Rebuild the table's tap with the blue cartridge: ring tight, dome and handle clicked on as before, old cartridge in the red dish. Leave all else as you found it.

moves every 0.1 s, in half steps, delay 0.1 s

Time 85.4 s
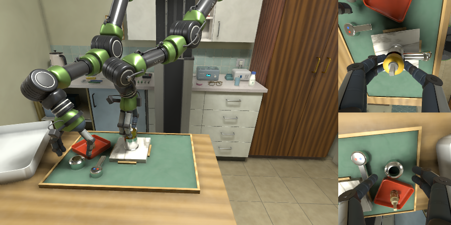C525 R419602381494600500400494504074t500454645i512545647m488545647e432527461 L462594402496599490533511594033t500525644i512475646m488475646e513512454

L506498497500634498500
L504498497498632498500
L503498495498632498500
L503498495498634498500
L501498496498634498500
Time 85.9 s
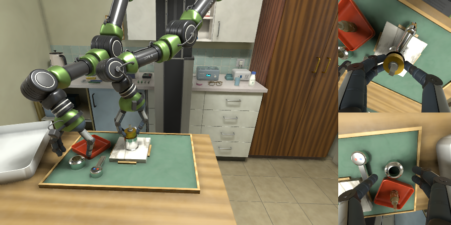C525 R419602380494600500400494504074t500454645i512545647m488545647e432527461 L462594402489599498596511525033t500525644i512475646m488474646e510513458

L501498496498634500500
L499498496498634500500
L500498498498634500500
L498498498498634500500
L498498498498632500500
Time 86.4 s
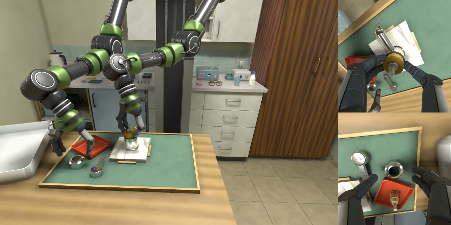C525 R419602380494600500400494504074t500454645i512545647m488545647e432527461 L462594401492599508574512433033t500525644i512475646m488474646e516523467

L498500500498632500500
L498500500498632502500
L498500502498630502500
L500500502498616502500
L500500502498596502500
